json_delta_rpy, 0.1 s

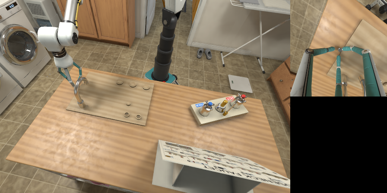R -86 -814 42, 0 0 -100, 87 50 0, 30, tips 0 -22 199, 19 11 199, -18 11 199. Base. Camera 571 -982 698, -36 47 -81, 75 66 5

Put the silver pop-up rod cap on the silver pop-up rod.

{"arm": {"position": {"x": 1.1, "y": 0.2, "z": -0.3}}}
